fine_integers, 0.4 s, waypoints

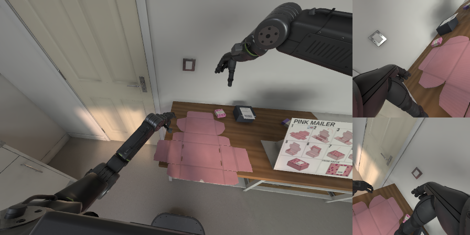R 585 -117 1313, 2 6 -100, 93 36 4, 81, tips 13 -10 103, 18 89 104, 3 90 105, -11 90 102, -24 88 86. L 610 103 975, 25 -9 -97, -91 32 -26, 81, tips 13 10 103, 18 -89 104, 3 -90 105, -11 -90 102, -24 -88 86. Base. Head 7 46. Camera 134 10 1538, 68 9 -73, 13 -99 0
58484,-11690,131333,-17695,-25730,-964,8060,1255,-1039,10328,1774,8903,10426,332,8965,10527,-1053,8995,10216,-2365,8787,8574,60983,10330,97514,-17116,24287,-3201,8060,1268,1038,10329,1773,-8907,10424,336,-8957,10524,-1053,-9008,10211,-2366,-8790,8572,0,0,0,1289,8103

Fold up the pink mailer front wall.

62322,-10184,123333,-15140,-26962,-3503,8060,1252,-1034,10329,1776,8898,10428,330,8961,10528,-1056,8989,10218,-2367,8783,8577,60908,10290,97523,-17115,24293,-3198,8060,1268,1037,10330,1773,-8906,10425,336,-8955,10524,-1053,-9010,10211,-2366,-8789,8573,-46,24,8,1289,8103
